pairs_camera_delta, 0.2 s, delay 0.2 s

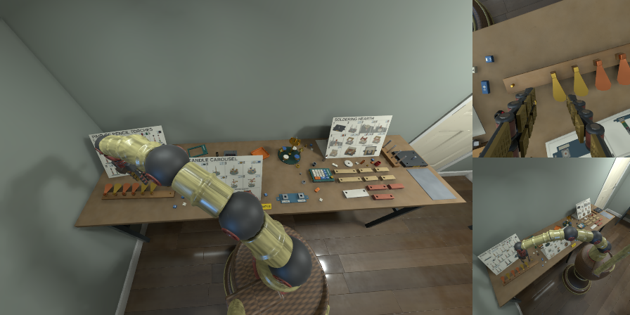R -517 117 859, 1 61 80, -98 -15 13, 45. Base. Camera 937, 1 -61 -79

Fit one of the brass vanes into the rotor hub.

position x=-8 y=+54 z=+54 rotation rx=-0.4 ry=-7.0 rz=-8.7 | base forward=+0 left=+0 turn_left=+0.0
